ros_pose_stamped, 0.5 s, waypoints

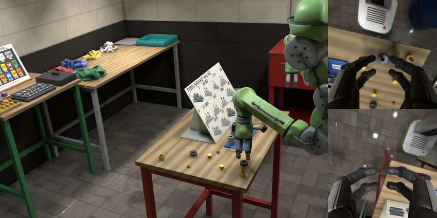R 265 -491 127, 0 0 -100, -29 96 0, 16, tips 19 -16 131, 18 16 131, -18 16 131, -18 -17 131. L 308 141 61, 0 0 -100, -20 98 0, 30, tips 19 23 147, 18 -23 147, -18 -23 147, -18 23 147. Base. Camera -116 1402 882, 49 -77 -41, -86 -50 -9
right_pose: {position: {x: 0.2655, y: -0.4907, z: 0.1272}, orientation: {x: -0.145, y: 0.989, z: 0.001, w: 0.001}}
right_gripper: {position: 0.0161}
right_thumb: {thumb_x: 0.0186, thumb_y: -0.0160, thumb_z: 0.1306}
right_index: {index_x: 0.0184, index_y: 0.0161, index_z: 0.1307}
right_middle: {middle_x: -0.0184, middle_y: 0.0165, middle_z: 0.1307}
right_ring: {ring_x: -0.0184, ring_y: -0.0166, ring_z: 0.1306}
left_pose: {position: {x: 0.3078, y: 0.1407, z: 0.0611}, orientation: {x: -0.102, y: 0.995, z: -0.002, w: 0.000}}
left_gripper: {position: 0.0301}
left_thumb: {thumb_x: 0.0185, thumb_y: 0.0231, thumb_z: 0.1467}
left_index: {index_x: 0.0184, index_y: -0.0231, index_z: 0.1466}
left_middle: {middle_x: -0.0184, middle_y: -0.0228, middle_z: 0.1467}
left_ring: {ring_x: -0.0184, ring_y: 0.0232, ring_z: 0.1467}
base: {forward: 0.0000, left: 0.0000, turn_left: 0.000}

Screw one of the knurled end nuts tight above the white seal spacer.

right_pose: {position: {x: 0.2655, y: -0.4907, z: 0.1271}, orientation: {x: -0.145, y: 0.989, z: 0.001, w: 0.001}}
right_thumb: {thumb_x: 0.0186, thumb_y: -0.0159, thumb_z: 0.1302}
right_index: {index_x: 0.0184, index_y: 0.0165, index_z: 0.1303}
right_middle: {middle_x: -0.0184, middle_y: 0.0171, middle_z: 0.1307}
right_ring: {ring_x: -0.0184, ring_y: -0.0166, ring_z: 0.1304}
left_pose: {position: {x: 0.3080, y: 0.1413, z: 0.0374}, orientation: {x: -0.100, y: 0.995, z: -0.002, w: 0.001}}
left_gripper: {position: 0.0304}
left_index: {index_x: 0.0184, index_y: -0.0231, index_z: 0.1467}
left_middle: {middle_x: -0.0184, middle_y: -0.0230, middle_z: 0.1470}
left_ring: {ring_x: -0.0184, ring_y: 0.0231, ring_z: 0.1468}
base: {forward: -0.0001, left: 0.0000, turn_left: 0.000}
